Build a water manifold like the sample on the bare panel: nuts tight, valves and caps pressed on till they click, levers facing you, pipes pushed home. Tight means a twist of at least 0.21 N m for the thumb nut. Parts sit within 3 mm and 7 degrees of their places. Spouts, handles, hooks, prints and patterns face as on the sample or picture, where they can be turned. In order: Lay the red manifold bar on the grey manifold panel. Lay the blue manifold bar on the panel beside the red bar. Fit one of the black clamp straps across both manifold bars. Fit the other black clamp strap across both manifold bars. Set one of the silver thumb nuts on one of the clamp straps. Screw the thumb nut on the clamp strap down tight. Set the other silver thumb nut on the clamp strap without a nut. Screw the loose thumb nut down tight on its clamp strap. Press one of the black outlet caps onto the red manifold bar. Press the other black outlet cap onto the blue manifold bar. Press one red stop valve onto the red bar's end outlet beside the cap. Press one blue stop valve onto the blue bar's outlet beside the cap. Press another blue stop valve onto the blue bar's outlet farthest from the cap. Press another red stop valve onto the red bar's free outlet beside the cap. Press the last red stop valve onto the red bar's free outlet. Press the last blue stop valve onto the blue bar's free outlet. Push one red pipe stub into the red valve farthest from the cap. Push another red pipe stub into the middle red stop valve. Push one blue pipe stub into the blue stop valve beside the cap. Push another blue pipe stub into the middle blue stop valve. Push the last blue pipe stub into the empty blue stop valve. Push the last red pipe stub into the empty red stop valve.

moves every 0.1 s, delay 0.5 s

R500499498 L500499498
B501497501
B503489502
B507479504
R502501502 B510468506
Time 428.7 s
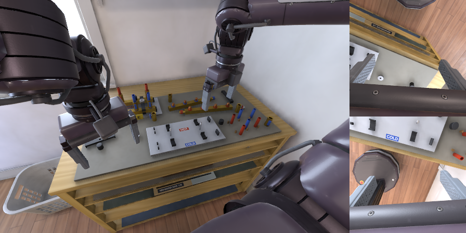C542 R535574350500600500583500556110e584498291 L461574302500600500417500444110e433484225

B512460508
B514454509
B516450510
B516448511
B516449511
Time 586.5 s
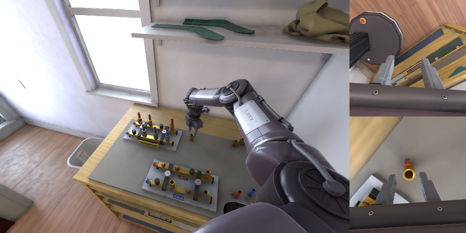C542 R527670402500600500553500415039e548561338 L421647254500600500447500585045e373548206

R501518496500507500500
R501525497500505500500
R500521498
R500512498500501501461
R500505498
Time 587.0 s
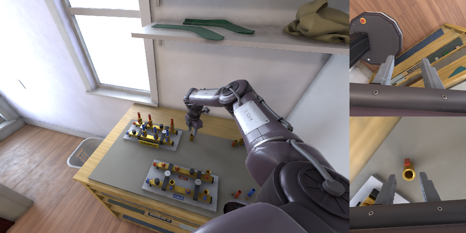C542 R527672401500600500549500413039e547563338 L421647254500600500447500585045e373548206

hold
hold
hold
hold
R501497498
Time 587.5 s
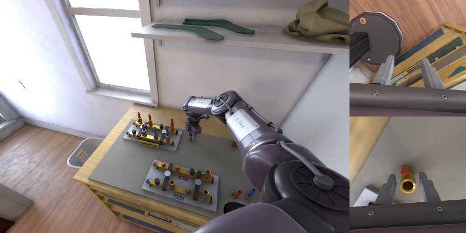C542 R527682401500600499543500410039e543571337 L421647254500600500447500585045e374548206

R500492495501504499500
R497484490501510500500
R492470479500524500500
R488457468499537500500
R485452463500544500500
R484455461500546500500
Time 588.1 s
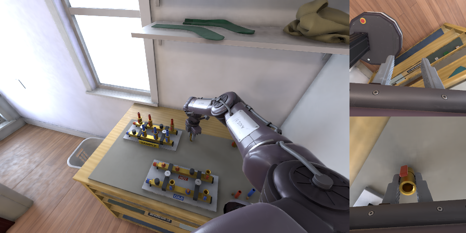C542 R527680400500600500538500408024e544570337 L421647254500600500447500585045e373548206

R484469461499547500500
R484484461499548500500
R483495461499548500500
R483498461500548500500
R484499461500549500500
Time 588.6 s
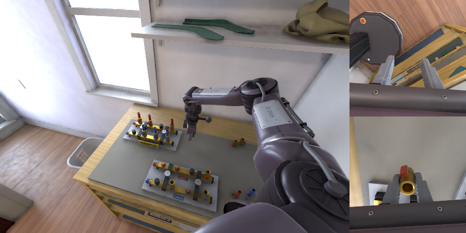C542 R520660385500600501474501403024e565557335 L421647254500600500447500585045e373548206

R485499461500549500500
R484499461500548500500e497504501
R484501463500547500500e494505502
R486508467500541500500e493509502
R489515473500533500500e492511502
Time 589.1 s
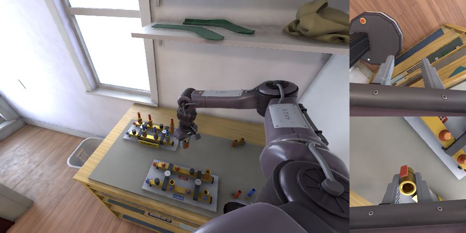C542 R511656364500600500407500462024e572560332 L421647254500600500447500585045e373548206

R494516484500520501500e492507502
R498513493499508501500e495506501
R501506498e495504501
R501501499
R500499500501500500500
